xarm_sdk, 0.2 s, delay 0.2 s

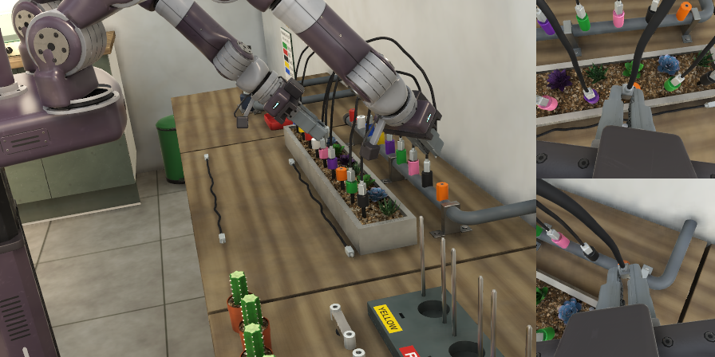R 614 -426 178, 65 21 -73, 33 -94 3, 11. L 506 -202 176, 61 -32 -73, -52 -85 -6, 11. Base. Camera -52 -1322 589, 34 86 -37, 91 -40 -12
right.set_servo_cartesian([613.8, -426.5, 177.6, 177.6, -43.0, 21.0])
right.set_gripper_position(97)
left.set_servo_cartesian([505.7, -202.2, 175.9, -175.6, -43.3, -34.5])
left.set_gripper_position(97)
base.move(0.0, 0.0, 0.0)

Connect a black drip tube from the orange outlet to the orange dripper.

right.set_servo_cartesian([637.1, -412.2, 127.7, 180.5, -44.0, 15.9])
right.set_gripper_position(0)
left.set_servo_cartesian([522.1, -227.8, 138.4, -179.1, -44.4, -29.2])
left.set_gripper_position(0)
base.move(0.0, -0.1, 0.0)
